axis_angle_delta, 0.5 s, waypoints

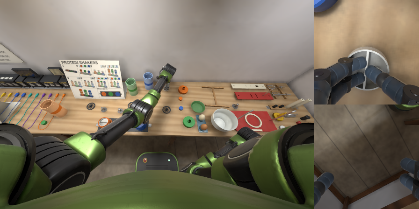R 191 -520 -17, 0 0 -100, 48 88 0, 88, tips 0 -53 145, 12 52 147, -12 52 147. L 696 -81 23, -9 0 -100, 100 4 -9, 0, tips 0 7 145, 12 -8 146, -12 -8 146. Base. Camera 101 -2 739, 50 0 -86, 0 -100 0

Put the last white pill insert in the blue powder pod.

right position: 0.0 0.0 0.0; gripper: 8.9; thumb: 0.0 0.0 0.0; index: 0.0 0.1 0.0; middle: 0.0 0.0 0.0
left position: -7.8 4.7 5.7; rotation: 0.03 0.32 -0.95 0.8; thumb: 0.0 -1.1 -0.5; index: 0.0 1.0 -0.4; middle: 0.0 0.8 -0.4
base: 0.0 0.0 0.0
